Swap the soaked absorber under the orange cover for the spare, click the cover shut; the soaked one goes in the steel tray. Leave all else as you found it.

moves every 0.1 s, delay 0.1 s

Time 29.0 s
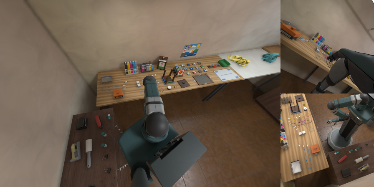C556 R513734352496588547503453588096t515488623i521606624m504606625e517637365

hold
Rm500498500
Ri498500500m500481499
Ri496500500m500456485
Ri495500500m501444462
Rm502457456
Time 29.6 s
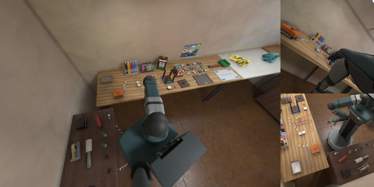C556 R513734352496588547503453588087t515488623i519605624m504574618e517637365

Ri498500500m502481467
Rm501495486
Rm501499493
Rm500500495
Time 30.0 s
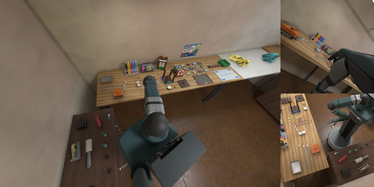C556 R513734352496588547503453588072t515488623i516605624m506544579e517637365

B500500496
B500500486
B501500471
B502500457
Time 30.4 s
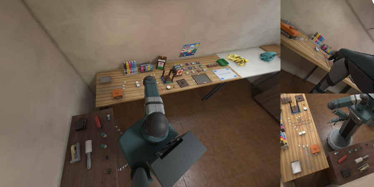C556 R513733352496588547503453588072t515488623i516605624m506544574e516637365

B502500445
R501500501 B502500435
R501500500 B502500428
B502500424
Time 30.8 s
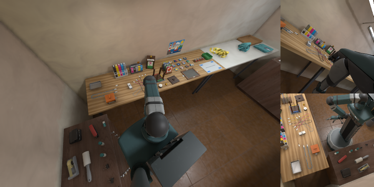C556 R514733352496588547503453588072t515488623i516605624m506544574e515637364

B502500422
B502500424
B502500428
B502500436
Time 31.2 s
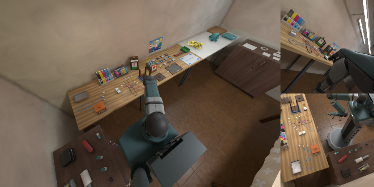C556 R513734352496588547503453588072t515488623i516605624m506544574e515637364

B502500445
B501500457
B501500471
B501500486
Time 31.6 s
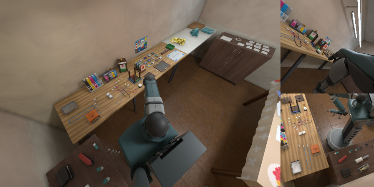C557 R513734352496588547503453588072t515488623i516605624m506544574e516637364

B505500499
R499500500 B514500508
B527500516
B540501522
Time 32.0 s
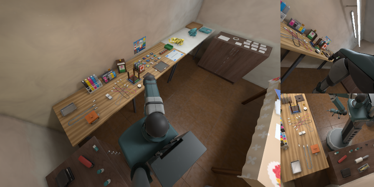C556 R513733353496588548503453588072t515488623i516605624m506544574e518637365

B551501527
B559502531
B564502534
R499500500 B566502535
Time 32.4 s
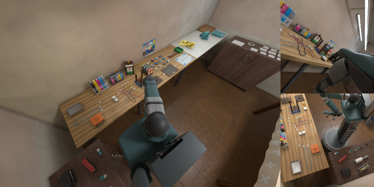C556 R513734352496588547503453588072t515488623i516605624m506544574e520637362

B566502533
B562502532
B555502529
B545501524
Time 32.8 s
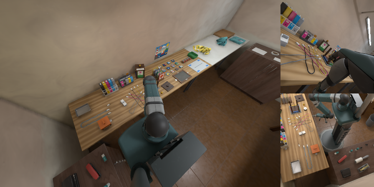C557 R513734352496588547503453588072t515488623i516605624m506544574e520637362

B534501518
B522500511
R501499499
hold
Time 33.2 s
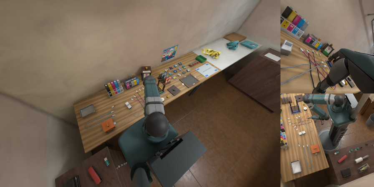C557 R513734352496588547503453588072t515488623i516605624m506544574e518637364

hold
hold
hold
hold
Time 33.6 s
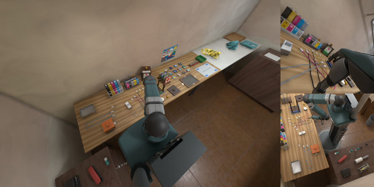C556 R513733352496588547503453588072t515488623i516605624m506544574e517637365

hold
R499499499t500501500i499499500
R488498496499496502500t500512501i499489501
R476497491497492505500t500512501
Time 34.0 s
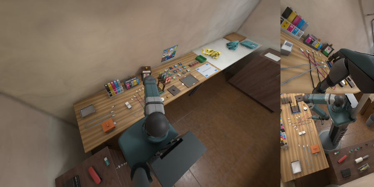C556 R513733352495588547502453588070t515489623i515604624m506544574e517637365

R463495486495488507500t500515501i500485501
R455493483494486509500t500513500i500487500
R451493482493484509500t500513500i500487500
R450493483493484508500t500507500i500494500
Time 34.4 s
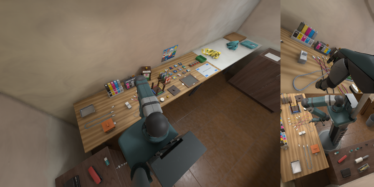C556 R496731346478590539492459591044t515506624i515586625m506544574e501635363

R449493482492484508500t501522498i502480498m500500498
R448493482491484507500t500506500i501493500m500499500
R448493482490485506500t501522496i502478496m500500498
R447492482490486505500t499492501i499509501m500500501
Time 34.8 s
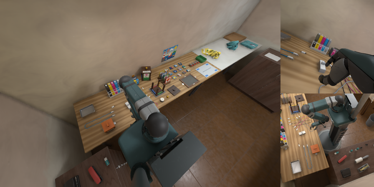C556 R475728338462590521474468591021t516521624i516571625m506543573e476627355

R447492482490487505500i499510501
R447492481490488504500
R447493481490490503500t500494500m500500501
R447493481490491503500
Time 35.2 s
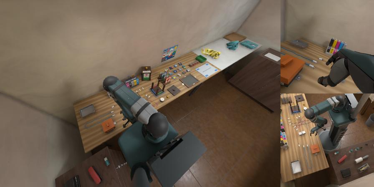C556 R453725330455589500460479589031t515515625i515579625m506544574e457613340

R447493481489492502500
R446492481489494501500
R446492481489495500500
R449494482491496500500
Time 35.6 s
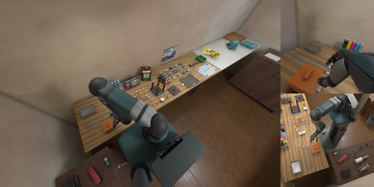C556 R430722322453587482451492587033t515514624i515580625m506544574e448599324

R461501486493497500500
R475507491495499500500
R488507495
R496503498
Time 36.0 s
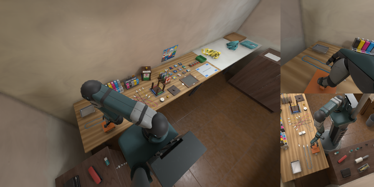C556 R416723317454585473448500586033t515514624i515580625m506544574e444593315

R500501500500500500500
R500500500
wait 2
R504510500
R507521500501500499500
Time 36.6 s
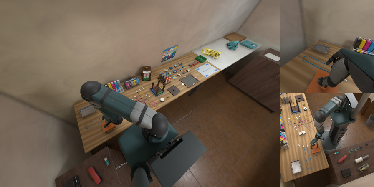C556 R415724317454584472448500586033t515514624i515580625m506544574e444594314

R508528500
R507528500
R505524500
R503518500
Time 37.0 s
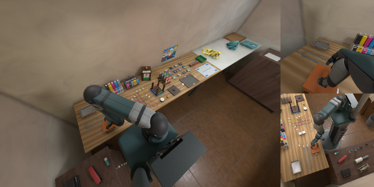C556 R418734316455585473448500585033t515514624i515580625m506544574e442605315

R501509500
hold
hold
R501500500500500499500
hold
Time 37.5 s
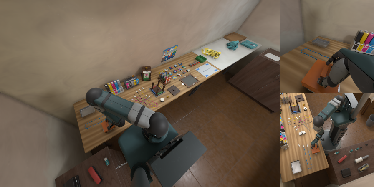C556 R419739316455585473448500586033t515514624i515580625m506544574e441610316

hold
Rt500506500i500495500
hold
Ri500495500
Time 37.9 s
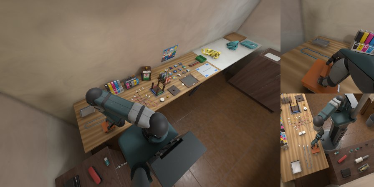C556 R419739316456585473448500585029t515516624i515577625m506544574e441610316

Rt500504500i500495500
Rt500499500i500499500
Rt501517496i502483496m500500498
Rt503534489i504467488m500500497
Rt505546481i507456480m500500497
Ri507458481m500500497
Rt505546480i508457480m500500497
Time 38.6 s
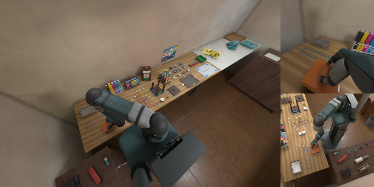C556 R419739316456585473448500585022t515521624i514573625m506544571e441610316

Ri508456480m500500497
Rm500500497
hold
R500499501m500500497
R500494501
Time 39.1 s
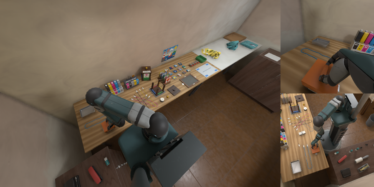C556 R419739316456585473448500585022t515521624i515573625m506544567e441610316

R500487501t505545480m500500497
R498476500
R494471497500498500500
R478477489500495500500m500501499
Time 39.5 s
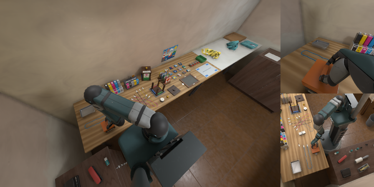C556 R418732316455585473448500585022t515522624i515573625m506544564e442604315

R462488482500492500500
R452496477500490500500
R451499476500491500500
R452501477500492500500
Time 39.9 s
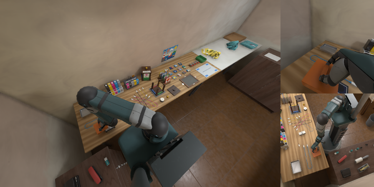C556 R403727309459586468439500579022t515522624i515573625m506545563e441596308

R455505478500492500500
R467517484
R481529490500497501500
R492535496
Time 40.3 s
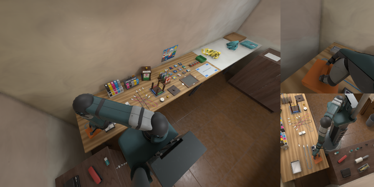C556 R387732302462586464432500573022t515522624i515573625m506545563e438599300

R498534499
R501526500
R502517501
R501508501
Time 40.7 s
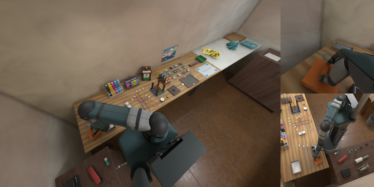C556 R385745300462585464431500573022t515522624i515573625m506545563e435613299

hold
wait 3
Rt502524493i503475493
Rt499500500i500499500
Rt500498500i500502500
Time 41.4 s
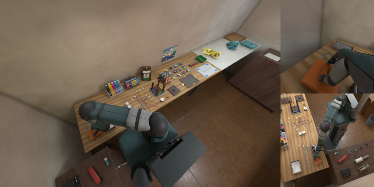C556 R386746301462585464431500573022t515522624i515573625m506545563e435615299

Rt500497500i501504500
Rt501492500i501507500m500499503
Ri501507500m500500506
Rt500496500i500503500m500498507
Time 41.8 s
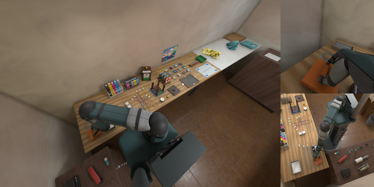C556 R386746301462585464431500573029t515517624i515578625m506544564e435615299

R500500500t500501500i500498500m500500506
R500494500m500500505
R500483500
R503477501m500500502
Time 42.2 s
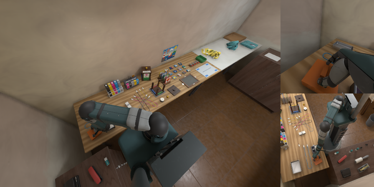C556 R386745301462585464431500573033t515514624i515580625m506543572e435615299

R507480503500501500500m500500501
R508487504m500500501
R505494503
R502498501
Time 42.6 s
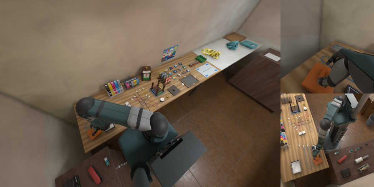C556 R388737302461585465432500573032t515515624i515579625m506544574e436607300

hold
hold
hold
R510500507500502499500t500505500i500490500
R519500513500504499500
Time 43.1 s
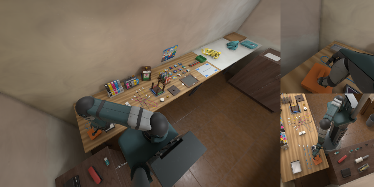C556 R388737302461585465432500573032t515515624i515579625m506544574e436606300

R526499518500505499500i500495500
R529499520501505500500t500504500i500497500
R530499521501506500500t500504500
R530500521500506499500t500504500
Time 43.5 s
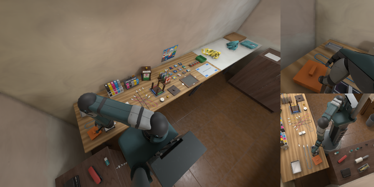C556 R398737309460586468437500577023t515520624i515571625m506544574e438605306

R530500521500507499500i500497500
R530500521500507499500t501513498i502486497m500500498
R527504518500506499500t500504499i500495499m500500499
R522508515501505499500t499499500i499503500m500500501
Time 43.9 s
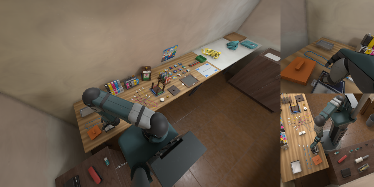C556 R410737317458586472445500583015t515525624i516566625m506544574e441605314

R513513509t499495501
R505515504m500500501
R501516501
R500513501
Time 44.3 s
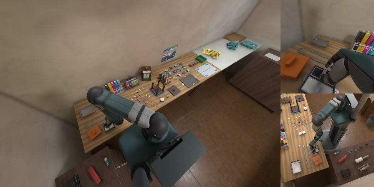C556 R416741321458587474448500586016t515525624i515568625m506544575e442610318

R500507501
hold
R501501500
Rt500498500
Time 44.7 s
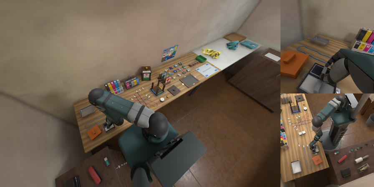C556 R416745321458587474448500586015t515526624i515569625m506544574e442614318

Rt500504500i500497500
R500500500
Ri500496500
Rt499498500i500496500
Rt500504499i501496499m500500499
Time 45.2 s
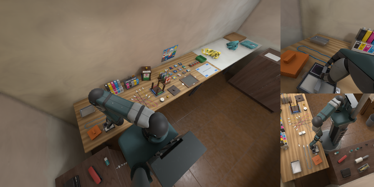C556 R416745321458587474448500586012t516528624i515567625m506543574e442614318

Rt501511497i502491497m500500497
Rt501517495i502487496
Rm500500497
R500498500t501515496m500500497
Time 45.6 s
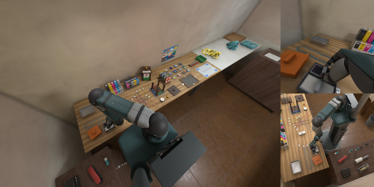C556 R416745321458587474448500586010t516529624i516565625m506544572e442614318

R500490500m500500497
R500480500i502487496m500500497
R500471501t501514496m500500497
R497467502
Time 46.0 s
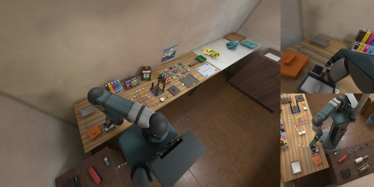C556 R416741321458587474448500586010t516530624i515565625m507544569e442610318

R484471509499501500500m500500497
R470478516
R459488522m500500497
R455496525
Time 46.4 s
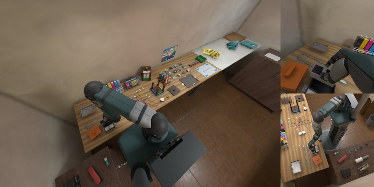C556 R410729325458587474449501586010t516530624i516565625m507544565e444597318

R454499526500501500500
R455499527m500501499
R455500527
R455500527
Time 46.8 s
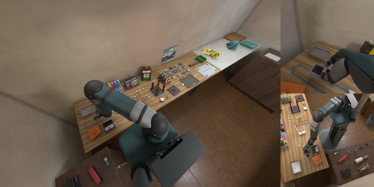C556 R391728335458587474450501587010t516530624i516565625m507544563e445598318

R455499526
R456499526
R456499527
R456500527500501501500
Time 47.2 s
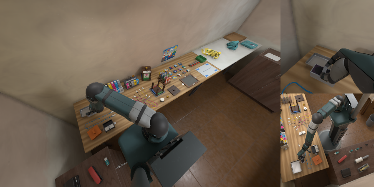C556 R372729346458587475450501587010t516530624i516565625m507545563e444604319

R457502526
R460506524
R473512517
R488517509
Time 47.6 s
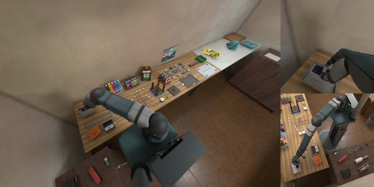C556 R354730356457587475451501587010t516530624i516565625m507545563e443617320

R497513504
R500506502
hold
hold
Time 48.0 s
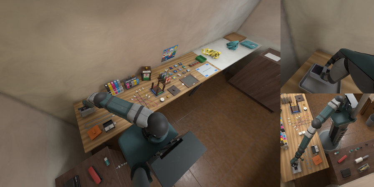C556 R350735358457587475451501587010t516530624i516565625m507545563e443626320

hold
hold
hold
R501500501
hold
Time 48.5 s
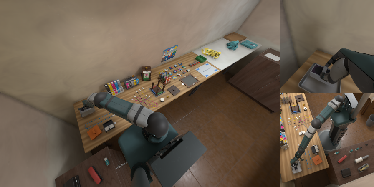C556 R350735359457587475451500587010t516530624i516565625m507545563e443626320

R501500500500500500500
hold
hold
R500508500
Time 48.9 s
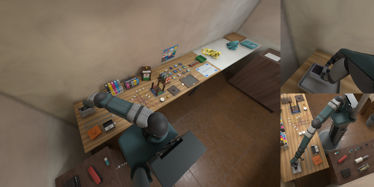C556 R350735359457587475451500587010t516530624i516565625m507545563e443626320

R501516501
R501522501
R500520501501499500500
R500516500
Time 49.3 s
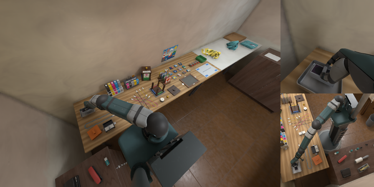C556 R351742359457587475451501587010t516530624i516565625m507545563e444633320

R501510500500500500500
R501505500
hold
hold
